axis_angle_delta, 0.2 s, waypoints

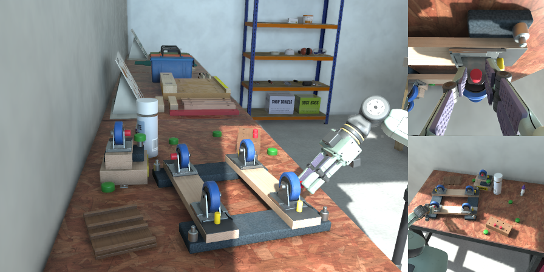R 688 201 102, 70 12 -71, -18 98 0, 28. Base. Camera 1087 1064 513, -14 -94 -31, -99 14 3

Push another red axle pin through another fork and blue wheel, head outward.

position: -1.3 -0.3 2.8; rotation: 0.73 -0.65 0.20 0.1
base: 0.0 0.0 0.0
